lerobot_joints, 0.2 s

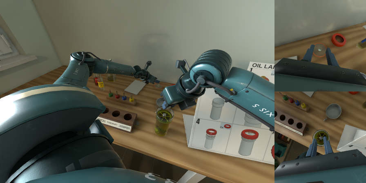R joints 86 -6 -74 94 -106 86 31, 363 192 199, 17 39 -91, 92 -40 0, 23. L joints 89 67 -113 78 -99 12 16, 632 464 71, 81 -8 -58, -10 -99 0, 40. Torso joints 343. Base. Head 48 38. Camera 87 64 483, 53 58 -62, 74 -67 0
{"right_j1.pos": 85.8, "right_j2.pos": -6.4, "right_j3.pos": -73.7, "right_j4.pos": 94.0, "right_j5.pos": -106.3, "right_j6.pos": 85.8, "right_j7.pos": 31.2, "right_grip.pos": 20, "left_j1.pos": 89.3, "left_j2.pos": 67.0, "left_j3.pos": -113.3, "left_j4.pos": 77.5, "left_j5.pos": -98.5, "left_j6.pos": 12.3, "left_j7.pos": 15.7, "left_grip.pos": 36, "t1.pos": 343.0, "forward.pos": 0.0, "left.pos": 0.0, "turn_left.pos": 0.0, "pan.pos": 48.0, "tilt.pos": 38.1}

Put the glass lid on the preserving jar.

{"right_j1.pos": 85.8, "right_j2.pos": -6.4, "right_j3.pos": -73.7, "right_j4.pos": 94.0, "right_j5.pos": -106.4, "right_j6.pos": 85.9, "right_j7.pos": 31.2, "right_grip.pos": 20, "left_j1.pos": 86.1, "left_j2.pos": 63.0, "left_j3.pos": -113.2, "left_j4.pos": 72.6, "left_j5.pos": -95.8, "left_j6.pos": 9.7, "left_j7.pos": 13.9, "left_grip.pos": 36, "t1.pos": 343.0, "forward.pos": 0.1, "left.pos": -0.2, "turn_left.pos": 0.0, "pan.pos": 48.0, "tilt.pos": 38.1}
